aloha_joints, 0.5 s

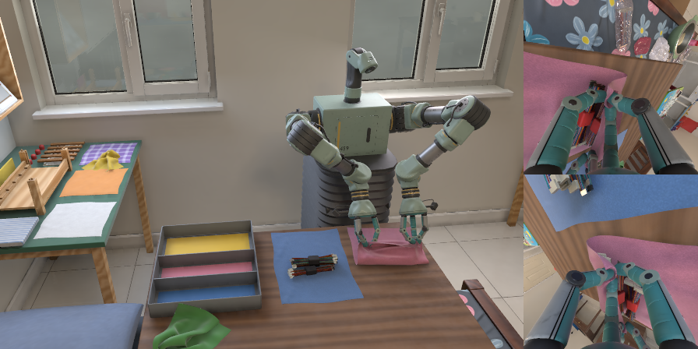R joints 109 11 -131 129 -157 82 153, 472 -59 48, 58 1 -82, -59 70 -40, 6, tips 0 -3 144, 11 8 148, -12 10 148. L joints 117 14 -144 130 -158 69 158, 487 116 52, 58 0 -82, 61 66 44, 3, tips 0 2 146, 9 -9 147, -12 -7 141. Torso joints 242. Base. Camera 1656 -543 973, -88 10 -47, 12 99 -2
[2.037, 0.236, -2.505, 2.278, -2.750, 1.198, 2.761, 0.02, 0.000, 0.002, 0.146, 0.009, -0.009, 0.147, -0.012, -0.007, 0.141, 1.898, 0.198, -2.283, 2.251, -2.739, 1.435, 2.669, 0.04, 0.000, -0.003, 0.144, 0.011, 0.008, 0.148, -0.012, 0.010, 0.148, 0.242, 0.000, 0.000, 0.000]

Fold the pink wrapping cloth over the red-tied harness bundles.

[2.026, 0.269, -2.474, 2.255, -2.648, 1.156, 2.654, 0.03, 0.000, -0.014, 0.136, -0.011, 0.006, 0.132, -0.004, -0.002, 0.138, 1.875, 0.234, -2.234, 2.234, -2.658, 1.415, 2.573, 0.00, 0.000, -0.001, 0.143, 0.010, 0.006, 0.147, -0.010, 0.006, 0.147, 0.241, 0.000, 0.000, 0.000]
